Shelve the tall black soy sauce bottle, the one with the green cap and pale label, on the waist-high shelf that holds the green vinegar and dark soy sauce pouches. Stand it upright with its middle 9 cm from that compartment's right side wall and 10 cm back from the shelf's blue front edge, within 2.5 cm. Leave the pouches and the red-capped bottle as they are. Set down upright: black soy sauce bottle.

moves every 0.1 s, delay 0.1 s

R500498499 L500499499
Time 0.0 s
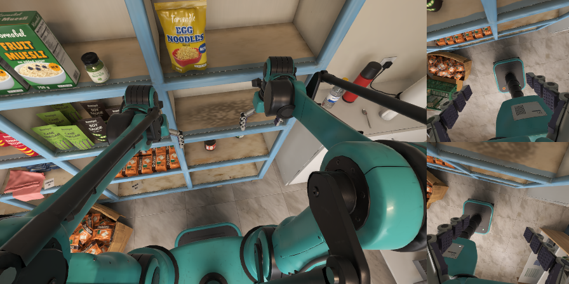C559 R542654359500600500599500515116e540548263 L454659338500600500599500515116e452547246

R500500499 L500500499
R500503499e500505502 L500503499e500504502
R500508499e500510502 L500508499e500510501
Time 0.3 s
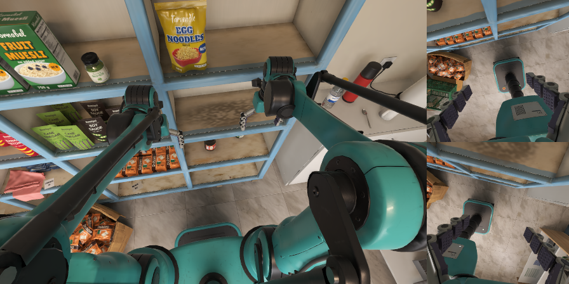C559 R542654359500600500599500515116e540548264 L455659338500600500599500515116e452547246

R500513499e500516501 L500513498e500516501
R500519499e500521501 L500519498e500521500
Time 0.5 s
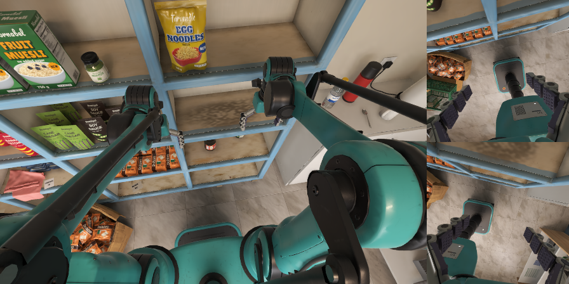C559 R542654359500600500599500515116e540548264 L455659339500600500599500515116e452548246

R500524498e500525502 L500524498e500525502
R500529498e500528503 L500529499e500528504
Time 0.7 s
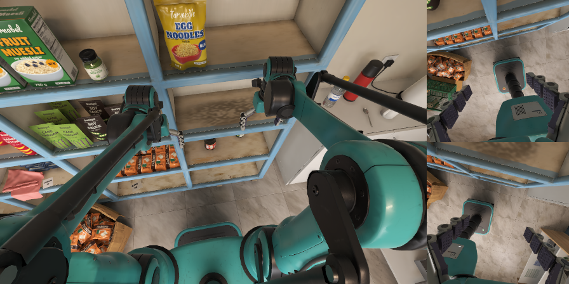C559 R542654359500600500599500515116e540549264 L455659338500600500599500515116e452548246

R499532499e500529504 L500532499e500529505
R499531499e500529504 L500531499e500529504
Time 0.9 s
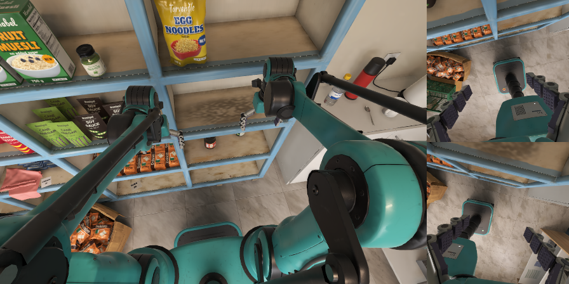C559 R542655359500600500599500515116e540549264 L455659338500600500599500515116e452549247

R499530499e500529504 L500530499e500529504
R500528499e500529502 L499528499e500529503
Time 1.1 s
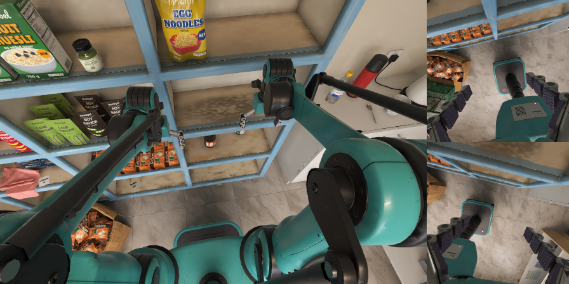C559 R542656359500600500599500515116e540549264 L455660338500600500599500515116e452549247

R500528498e500529502 L499528499e500529502
R500526499e500529501 L499526499e500529501
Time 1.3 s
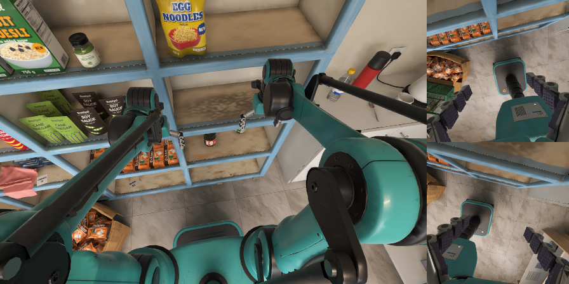C559 R542656359500600500599500515116e540549265 L455660338500600500599500515116e452549247

R500527499e500529501 L500527499e500529502
R500526499e500529501 L500526499e500529501
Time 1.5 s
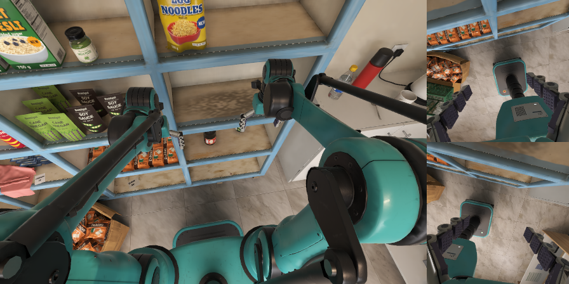C559 R542656359500600500599500515116e540549265 L454660338500600500599500515116e452549247

R500527499e500529501 L500527499e500529502
R500526499e500529501 L500527499e500529501
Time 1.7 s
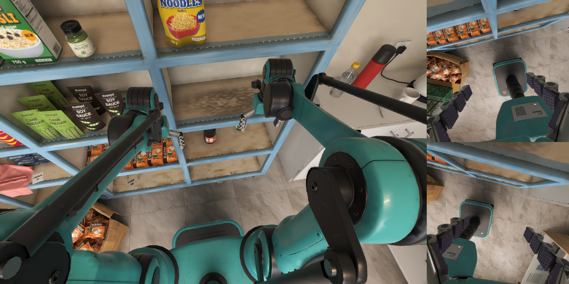C559 R542656359500600500599500515116e540549265 L454660338500600500599500515116e452549247

R500527499e500529501 L500528499e500529502
R500526499e500529501 L500527499e500529501
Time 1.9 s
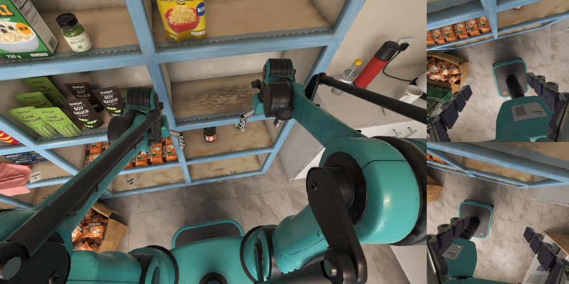C559 R542656359500600500599500515116e540549265 L454660338500600500599500515116e452549247

R500527498e500529501 L500527499e500529501
R500528498e500529502 L500528499e500529502
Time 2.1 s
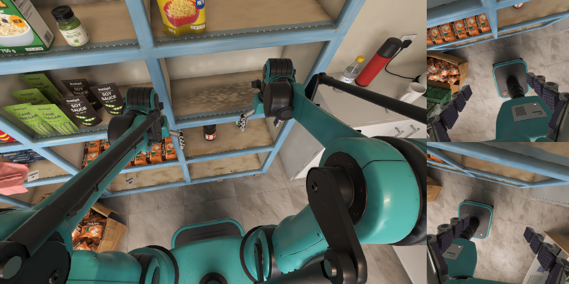C559 R542656359500600500599500515116e540549264 L455660338500600500599500515116e452549247

R500527499e500529501 L500527499e500529501
R500527499e500529502 L500527499e500529501
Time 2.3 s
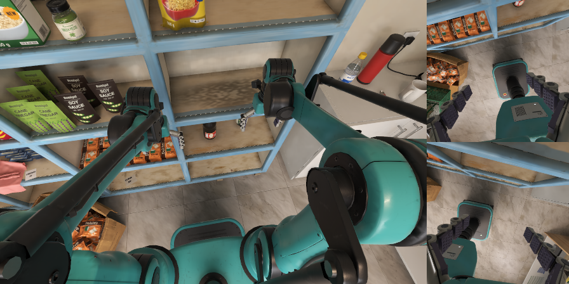C559 R542656359500600500599500515116e540549264 L455660339500600500599500515116e452549247

R499527499e500529501 L500527499e500529501
R499528499e500529502 L500528499e500529502
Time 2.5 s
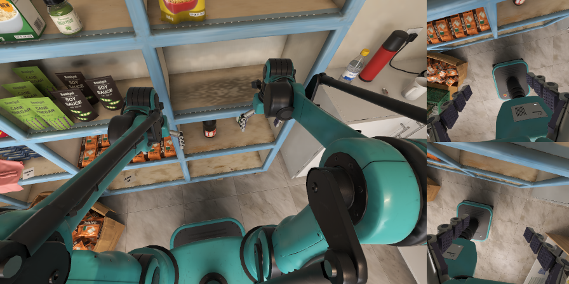C559 R542656359500600500599500515116e540549264 L455660339500600500599500515116e452549247

R499527499e500529501 L500527498e500529501
R500527499e500529501 L500527499e500529501
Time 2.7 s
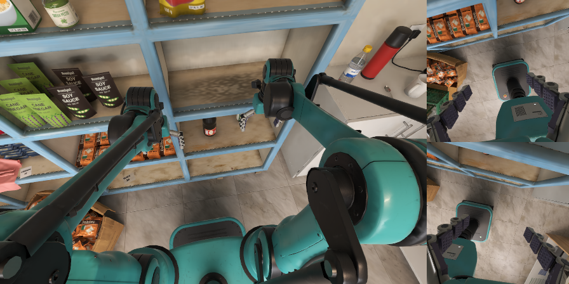C559 R542656359500600500599500515116e540549265 L455660339500600500599500515116e452549247

R500527499e500529501 L500527499e500529501
R500527499e500529501 L500527499e500529501
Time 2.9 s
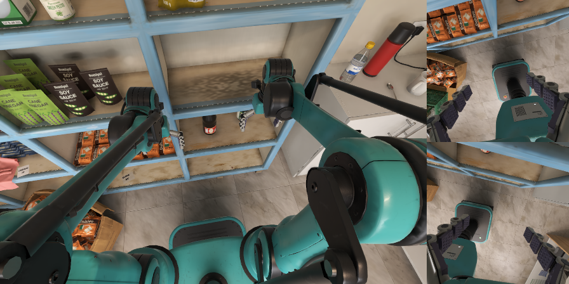C559 R542656359500600500599500515116e540549265 L455660338500600500599500515116e452549247

R500527499e500529501 L499527499e500529501
R500525499e500529500 L499526499e500529500
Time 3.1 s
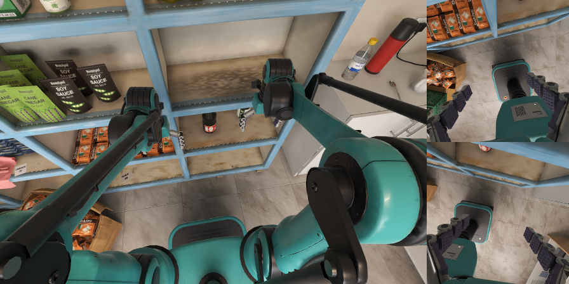C559 R542656359500600500599500515116e540549265 L455660338500600500599500515116e452549247

R500522499e500529499 L499523499e500529498
R500518499e500526498 L500518499e500526497
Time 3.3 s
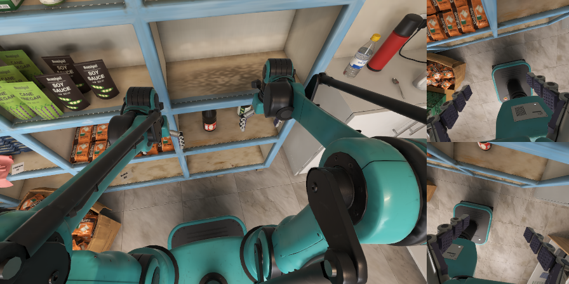C559 R542656359500600500599500515116e540549264 L454660338500600500599500515116e452549247

R500513499e500519499 L500513499e500519498
hold
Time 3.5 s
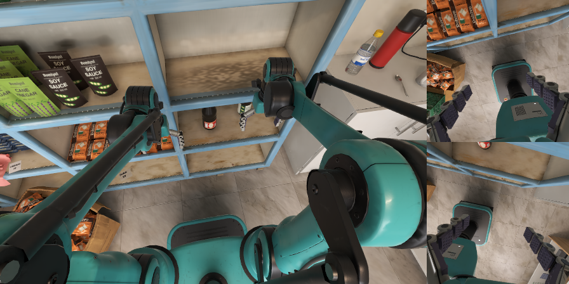C559 R542654359500600500599500515116e540548264 L454659338500600500599500515116e452548246

hold
hold
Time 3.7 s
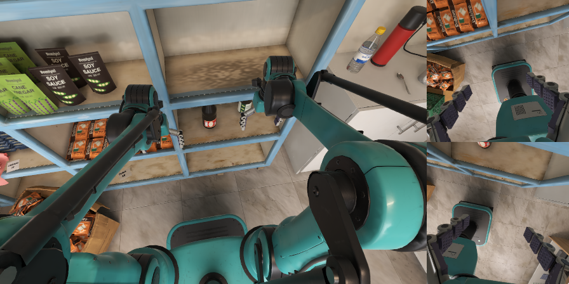C559 R542654359500600500599500515116e540548263 L454658339500600500599500515116e452547246

hold
hold
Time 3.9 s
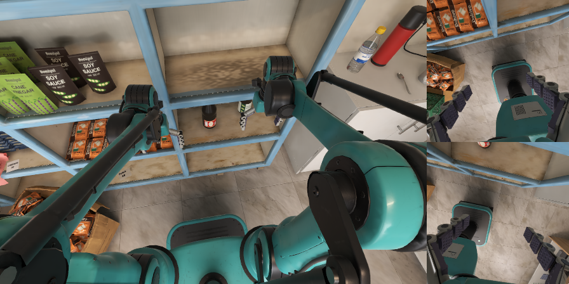C559 R542654359500600500599500515116e540548264 L454659339500600500599500515116e452547246

R499504502502502500493 L494497497
R498509507504504501485 L486494494
R497518513508507501500 L473489489
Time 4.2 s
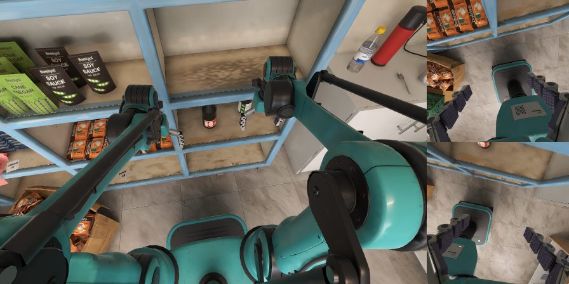C559 R542655359500600501599500514116e540548264 L454658338500600500599500515116e452547245

R496525519511510501479 L462486485
R495532524514513501500 L451482482
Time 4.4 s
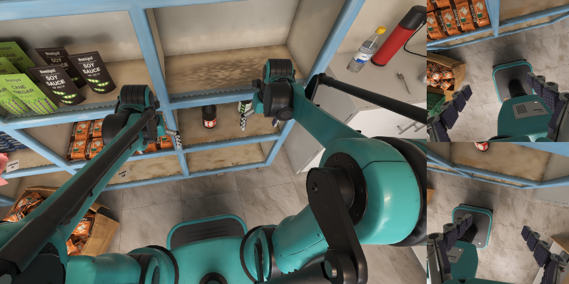C559 R542658362499600505599500511096e540548266 L449657337500600500599500515116e452547242

R495537529516515500494 L444479479
R494540531517516500500 L439477477
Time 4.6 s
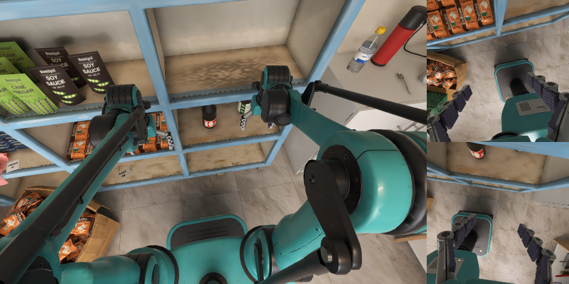C559 R541663366500599512600500503091e540549270 L442654334501600500599499515116e452547239

R494541533518516499493 L437476476
R494541533519516499500 L436476476
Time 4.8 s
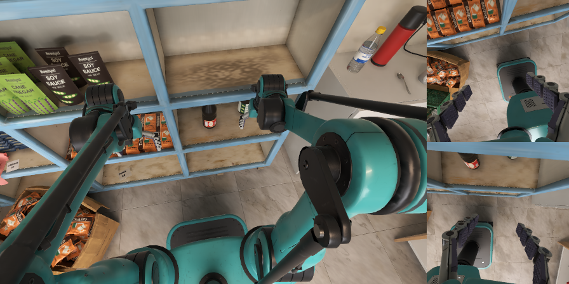C559 R540670371501598521600500494084e540550276 L432650331501600500599499515116e453547235

R495540534519517498493 L436476476
R495539534519516497500 L436476476
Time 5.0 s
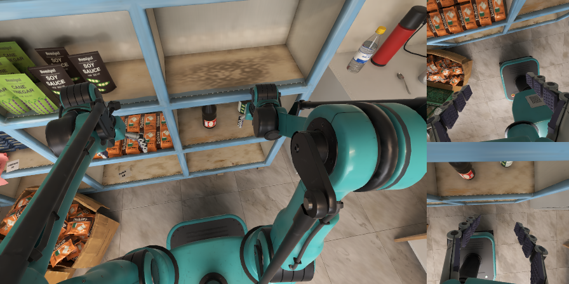C559 R539677377505595531599500485076e539552284 L422647327501600500599499515116e455547233

R495538535518516496493 L436476475
R495537536518516495500 L436476475
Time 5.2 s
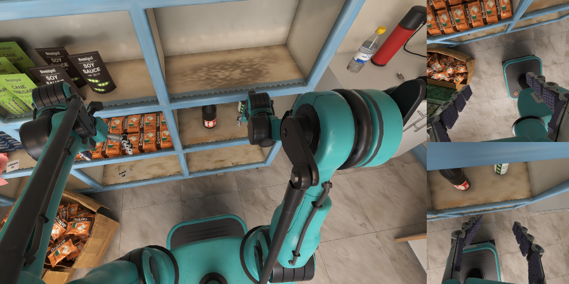C559 R539684382510591540597500476069e537556292 L412643324501600500599499515116e456547233

R496535538518515494494 L436476475
R496533540519515493500 L436475476
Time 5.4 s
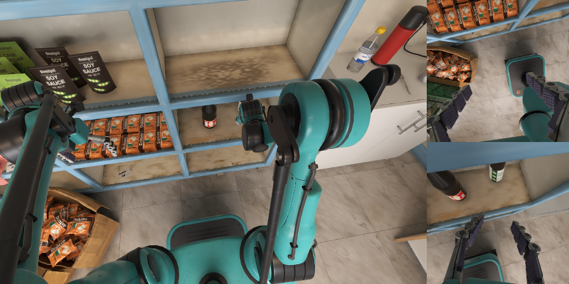C559 R538690388516586548595500468061e534561302 L402639320501600500599499515116e456547234

R496530542519514492497 L437476476
R496525544519513491500 L442478478
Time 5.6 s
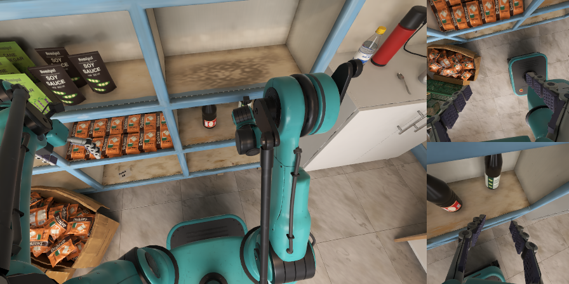C559 R538696395524580555592500460055e530568311 L392636316501600500599499515116e456547236

R497519546519512490500 L448480480
R499511548520509490500 L460484485
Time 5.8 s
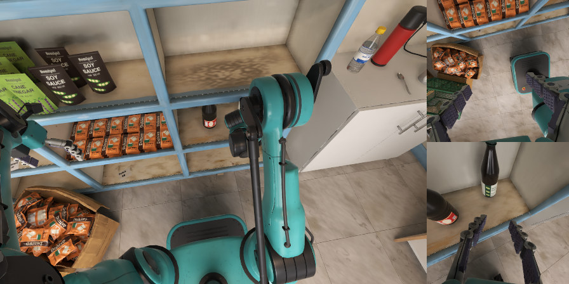C559 R537700402532573560588500453054e526576318 L382632313501600500599499515116e454547238

R500504549520506489500 L471488489
R502494547521502488500 L483492493
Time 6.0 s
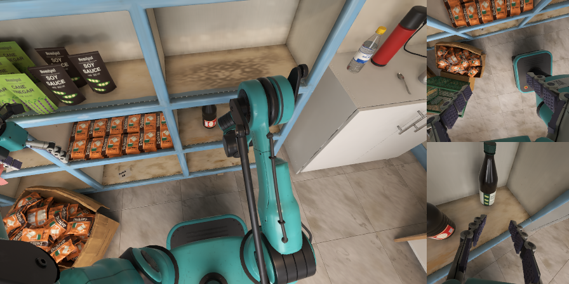C559 R537702410539564566586500449054e523583323 L376630311501600500599499515116e453547240

R502486545521498488500
R504478542521495488500
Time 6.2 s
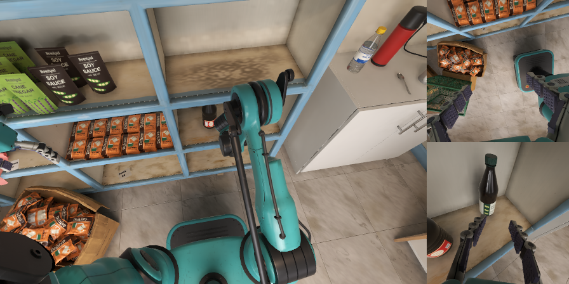C559 R537701417544554572585500448054e521589326 L373629310501600500599499515116e452547240

R505473539520493489500
R507470533519491490500
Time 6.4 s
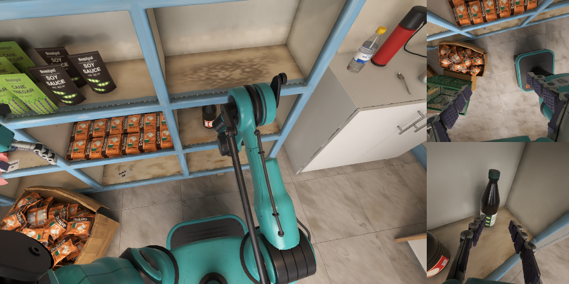C559 R538698424545542579587500450054e521593329 L373629310500600500599500515116e452547240

R507470527516490492500
R506474520512491494500
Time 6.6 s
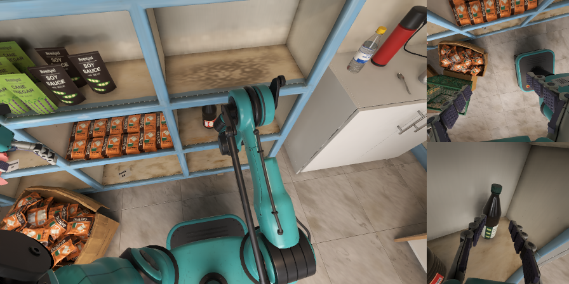C559 R539694430543532584589500454054e523594330 L373629310500600500599500515116e452547240

R505480514509493496500
R503487508
